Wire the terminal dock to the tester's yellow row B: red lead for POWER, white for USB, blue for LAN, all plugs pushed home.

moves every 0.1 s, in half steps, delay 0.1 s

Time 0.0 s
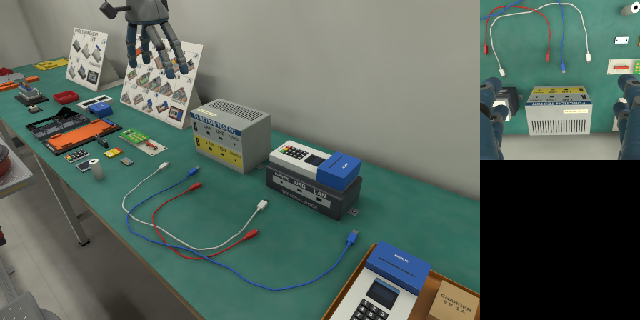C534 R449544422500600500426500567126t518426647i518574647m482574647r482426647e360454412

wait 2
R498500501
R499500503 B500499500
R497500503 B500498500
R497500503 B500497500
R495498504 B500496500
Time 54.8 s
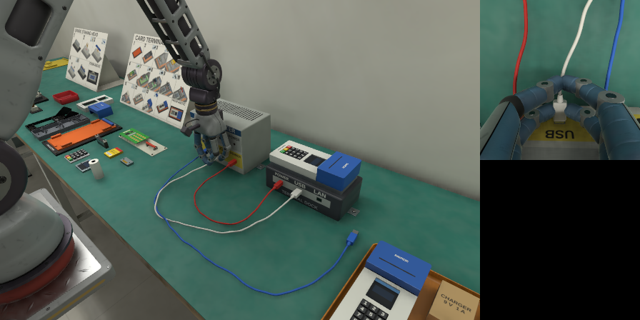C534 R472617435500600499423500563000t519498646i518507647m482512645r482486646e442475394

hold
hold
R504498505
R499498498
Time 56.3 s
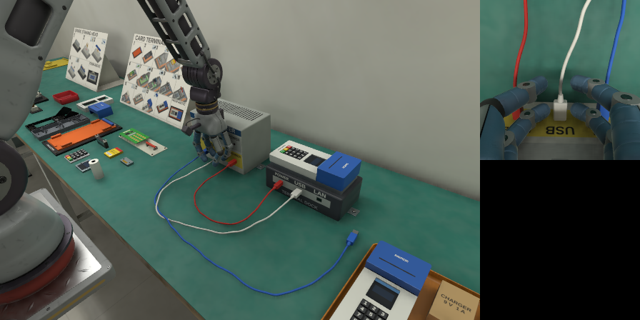C534 R473617435500600500423500564024t519479646i518520646m482520646r482480647e442475394

R497490499t500497500i500504500m500503500r500497500
R496472495
R505462485r500497500
R522466473500498500500i500501500
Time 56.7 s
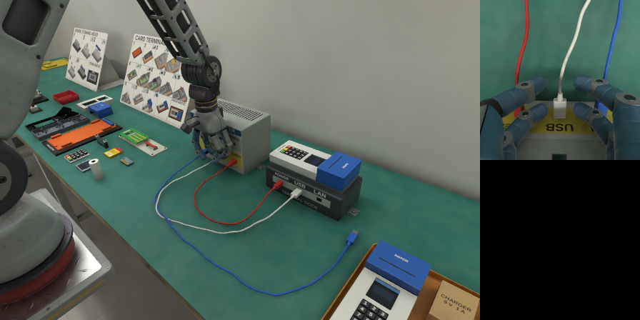C534 R472614435500600500423500564032t519476647i518524647m482524647r482477647e441473392

R539476457
R556484445
R567494434
R572498426500498500500
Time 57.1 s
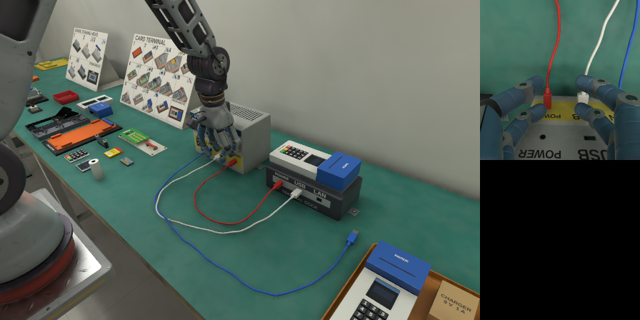C534 R480608427500600500422500563034t519475647i518525647m482525647r482475647e443469384

R575500422
R577500420
R577500422
R577500422497498499500
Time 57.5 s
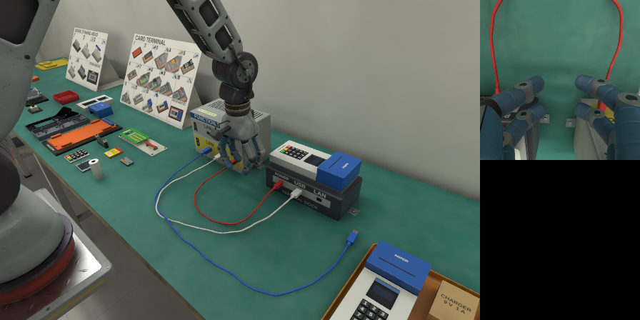C534 R494608412500600501422499562034t519475647i518525647m482525647r482475647e452469375

R575500422
R575500420
R577500422
R577500422500498500500
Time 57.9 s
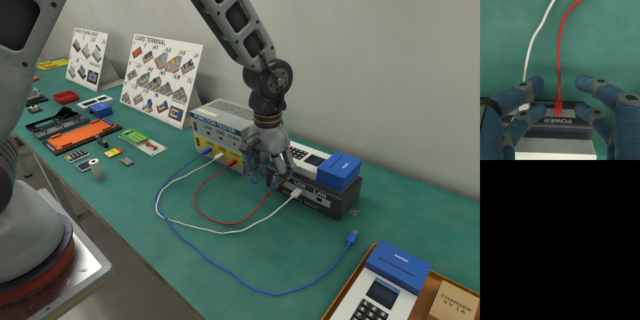C534 R512608393500600500421500561034t519475647i518525647m482525647r482475647e460471366

R575500422
R575500422
R575502422
R577506420497498499500
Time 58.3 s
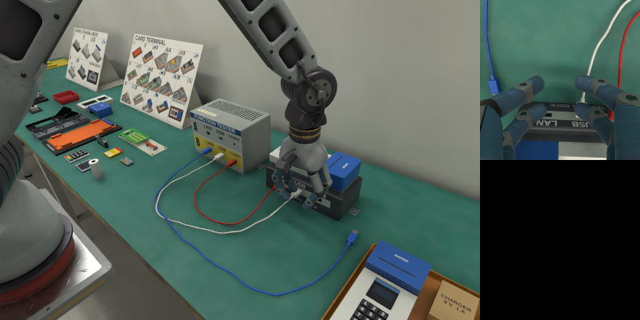C534 R528608377500600501421499561034t519475647i518525647m482525647r482475647e469475357

R570514426
R560522439
R546526453
R532526466500498500500
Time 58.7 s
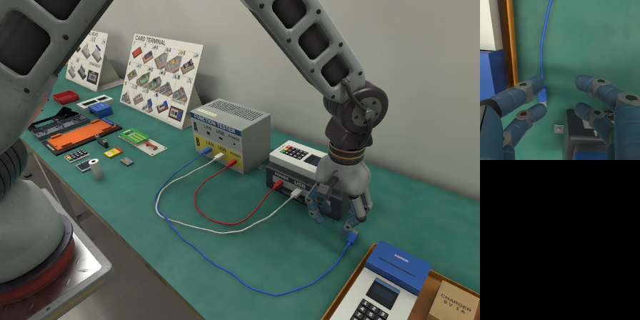C534 R543611361500600500420500560034t519475647i518525647m482525647r482475647e477482349

R521518481
R510508492
R502502499
hold
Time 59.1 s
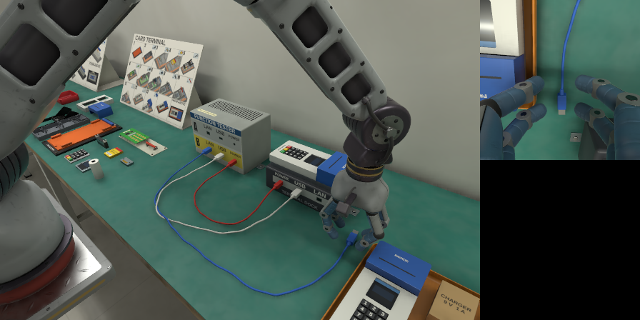C534 R548615356499600500419499559034t519475647i518525647m482525647r482475647e481486347

hold
R503514507t500503500i500497500m500496500r500503500
R506528517498502501500t500504499i500495499m500494499r500505499
R506538517496504501500t500513496i500481494m500481494r500519494
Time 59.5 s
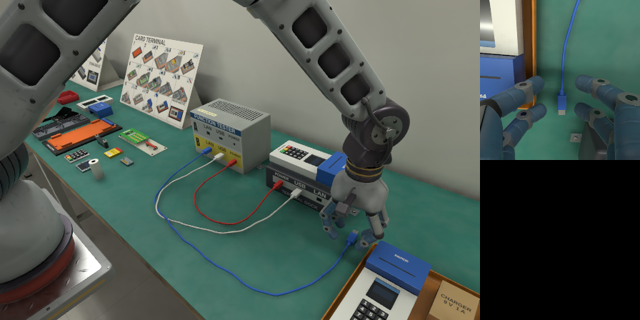C534 R548615357500600500419500559034t519475647i518525647m482525647r482475647e482487347

R504536511t500501500i500498500m500499500r500502500
R505532507498502501500t500507498i500490497m500490497r500509497
R501526504499502503500t500495502i500508503m500508503r500492503
R501522502i500506502
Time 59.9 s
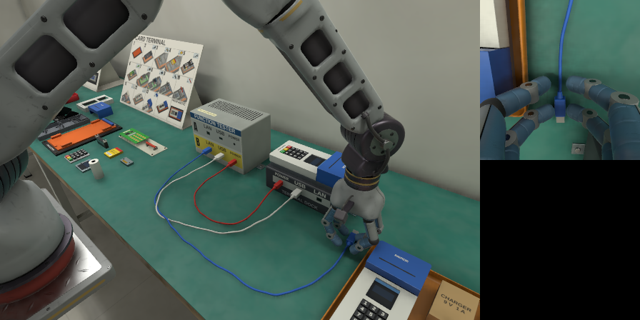C534 R550623360499600498421500561016t519483645i518515645m482515645r482485644e486493350

R500518500
R500512500t500497501
hold
R500510500498500501500m500503501r500497501
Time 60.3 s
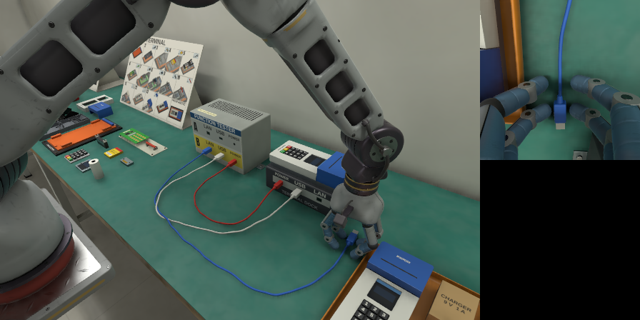C534 R550626360498600498421500561025t519479646i518520646m482519646r482481646e487495350

hold
Rm500504501r500496501
Rt500501500i500499500m500502501r500498501
Rt500505500i500496500m500498501r500502501
hold
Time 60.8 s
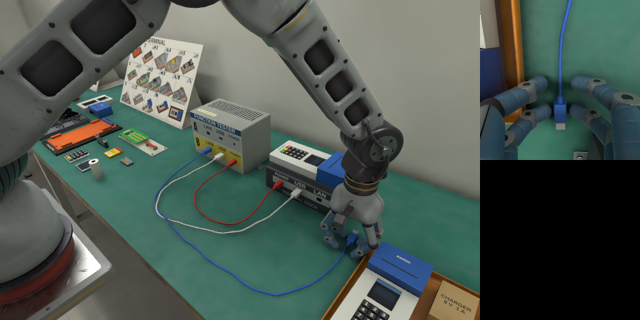C534 R550626360498600498421500561026t519479647i518520646m482519645r482481645e487495350

Rt500505500i500496500r500503501
Rt500505500i500496500m500497501r500504501
Rt500505500i500496500m500496500
R498510501t500505500i500496500m500496500r500505500
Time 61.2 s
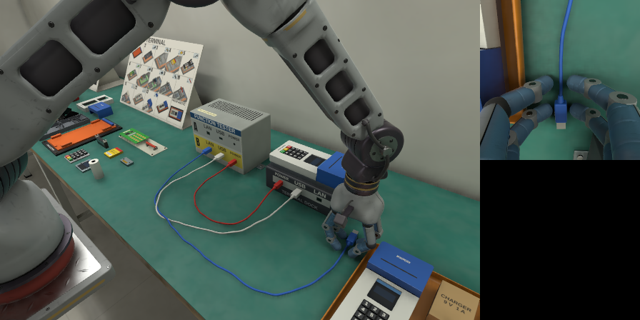C534 R550626360498600498421500561013t519486647i518515646m482519646r482483647e487495350

Rt500505500i500495500m500495500r500505500
Rt500505500i500495500m500496500r500505500
Rt500505500i500495500m500496500r500505500
Rt500504500i500495500m500496500r500505500
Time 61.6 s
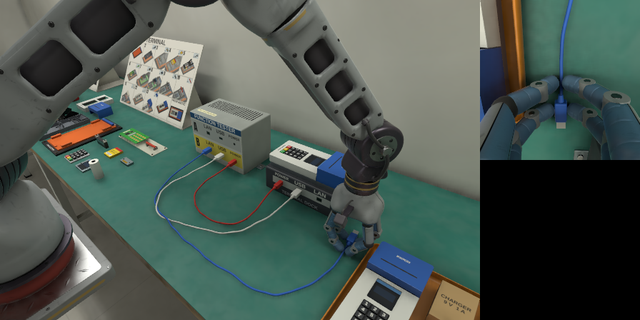C534 R550626360499600498421500561001t519493647i518510647m482516646r482485647e487495350

Rt500505500i500495500m500496500r500505500
Rt500506500i500494500m500501500r500501500
Ri500493499
Rt500503499i500492499
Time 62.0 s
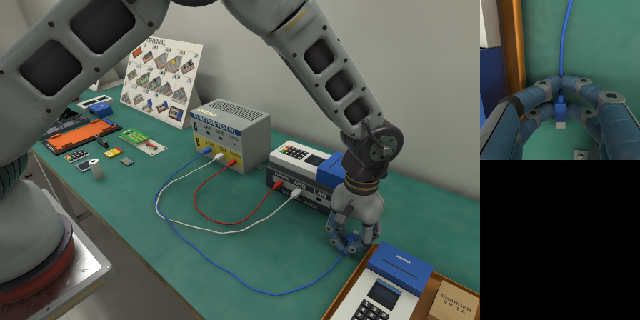C534 R550626360499600498421501561000t519495648i518508648m482515647r482486647e487494350

Rt500514493i500482491m500484494r500516493
Rt500524486i500469480m500469485r500530484
Rt500531479i500459469m500460475r500539474
hold
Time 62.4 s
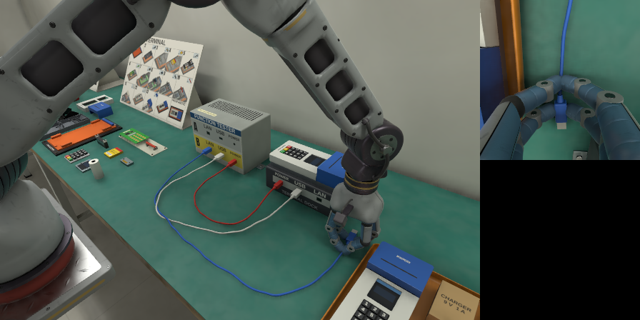C534 R550626360498600497421500561000t519497647i518506647m482513646r482488646e487495350

R499504498502502499500i500460470
R497494499
R494480500502504499500
R489466504
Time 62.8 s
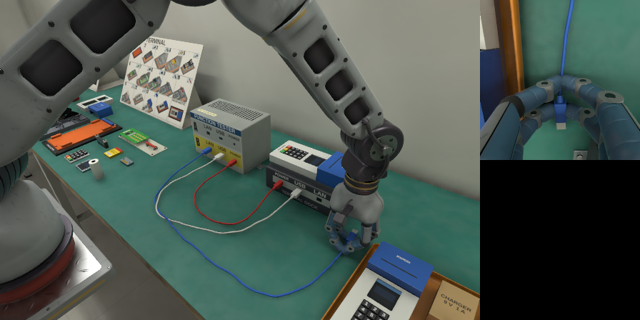C534 R549625360498600498422500562000t519497647i518507647m482512646r482488646e487494350

R473462512501504497500
R456468525
R443480541502502499500
R440492551
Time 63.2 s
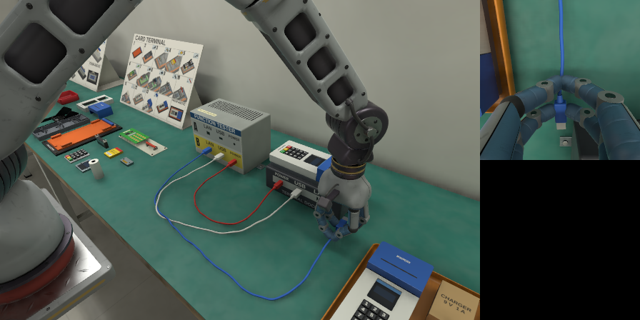C534 R542618364499600499423500564000t519497647i518507647m482512646r482488646e481487351

R446498548502504499500
R455500540
R466500530502504499500
R476500522
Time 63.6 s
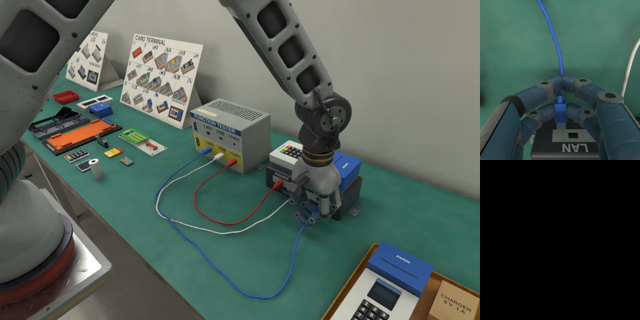C534 R532618373500600500425500566000t519497647i518507647m482512646r482488646e475481356

R486500509
R495500504
hold
hold
hold
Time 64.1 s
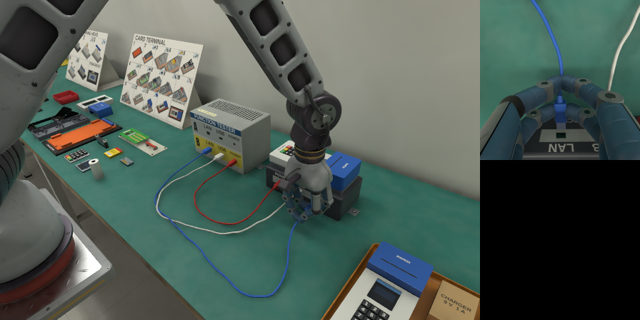C534 R529618375500600500425500567000t519497647i518507647m482512646r482488646e474480358

R507500506500504500500
R511500513500506500500
R509502514
R508500510
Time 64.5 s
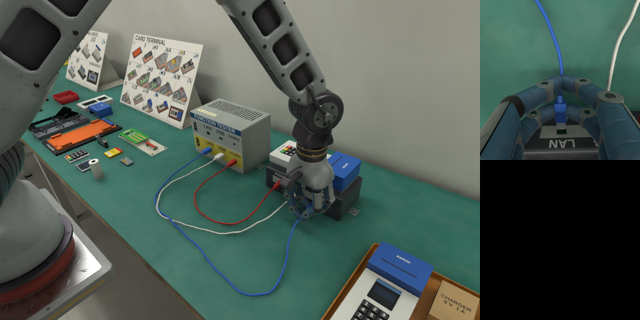C534 R530618377500600500427500568000t519497647i518507647m482512646r482488646e474481359

R507500508
R509500507
R513500512
R518498519
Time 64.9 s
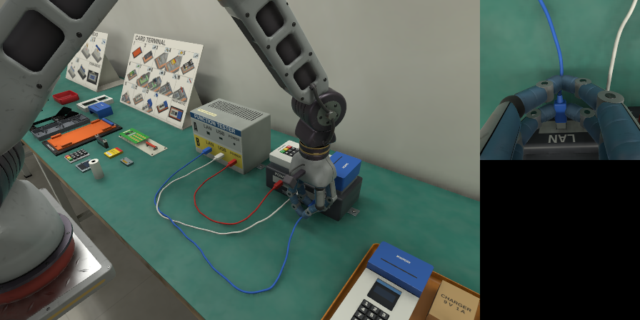C534 R532618379500600500427500569000t519497647i518507647m482512646r482488646e475482360

R516498520
R517498517
R515498516
hold
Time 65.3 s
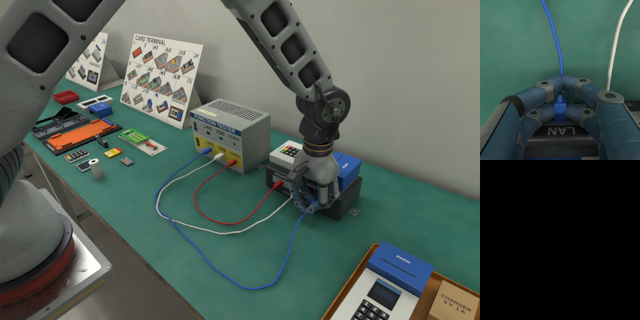C534 R534618381499600500427500569000t519497647i518507647m482512646r482488646e476484361

R506500504
R500500500
R500500500
R500500500
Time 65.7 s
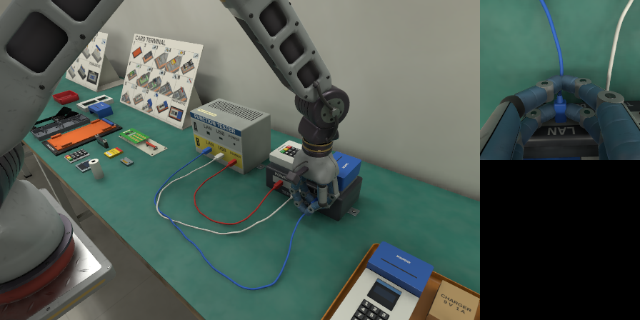C534 R534618381500600500427500569000t519497647i518507647m482512646r482488646e475483361

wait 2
Rt500526482i500463473m500466479r500535478
Rt500509492i500481488m500481491r500520490
Rt500490498i500504497m500500499r500500499
Rt500483500i500513500m500508501r500492501
Rt500483501i500517501m500508501r500492501
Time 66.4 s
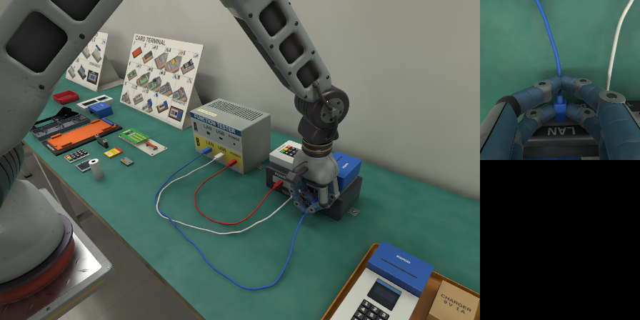C534 R534618381500600500427500569000t519496646i518506646m482513646r482487646e475483361

Rt500491501i500511502m500508501r500492501
Rm500503500r500497500
Rm500500501
R499490498t500496500i500504500m500503500r500497500
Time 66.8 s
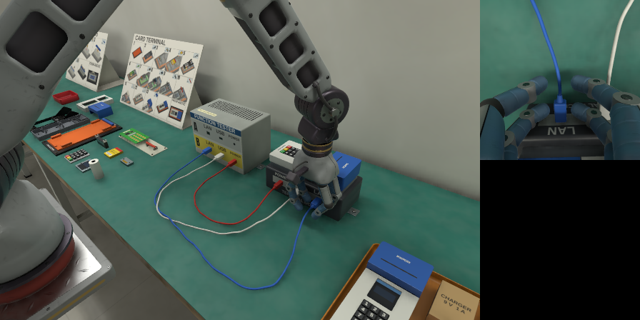C534 R534618381500600500427500569025t519479646i518520647m482521647r482479647e475483361

R496472495t500493500i500507500m500507500r500493500
R492454490t500490500i500510500m500510500r500490500
R486448486t500490500i500511500m500511500r500489500
R476446477t500490500i500511500m500511500r500489500
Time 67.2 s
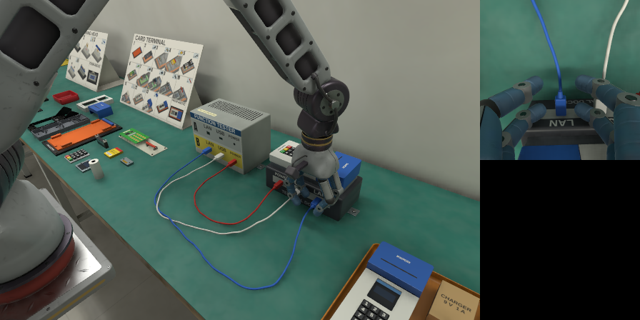C534 R533612380500600500427500569038t519472646i518527647m482527647r482473647e472479359

R466442466t500493500
R460444457i500505500
R460452455
R464464462
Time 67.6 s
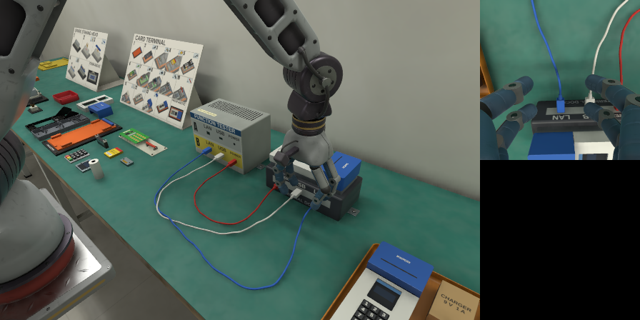C534 R526600373501600500427500569058t519463646i518537647m482537647r482463647e463470354

R472472472
R483484483
R493492492
hold
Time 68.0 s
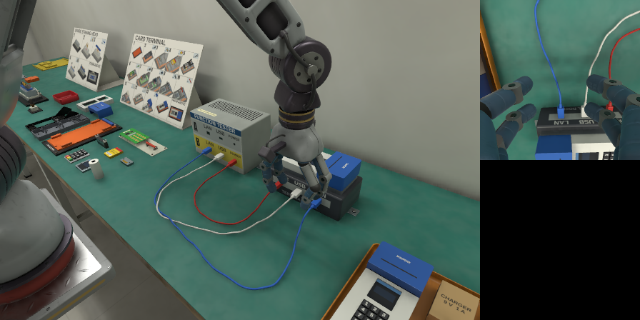C534 R520594367500600500427500569060t519462646i518538647m482538647r482462647e456464350

hold
hold
hold
hold
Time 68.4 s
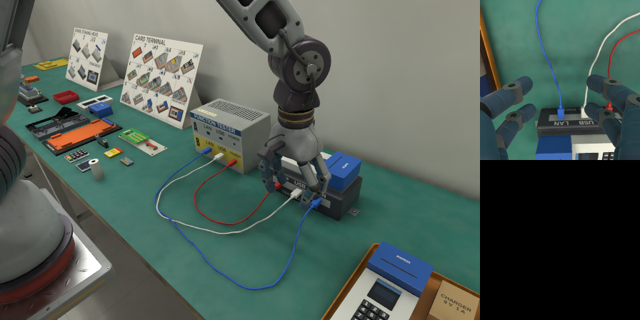C534 R520594366500600500427500569060t519462646i518538647m482538647r482462647e456464349

hold
hold
hold
hold
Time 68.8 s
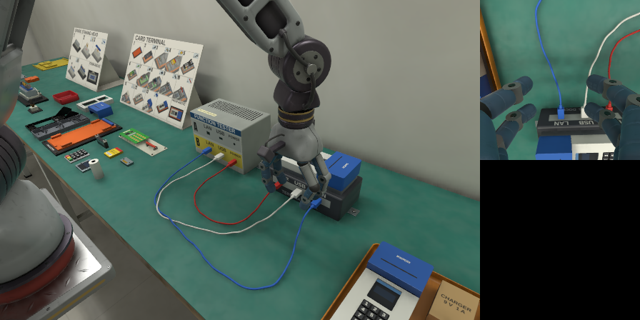C534 R520594366500600500427500569060t519462646i518538647m482538647r482462647e456464349

done
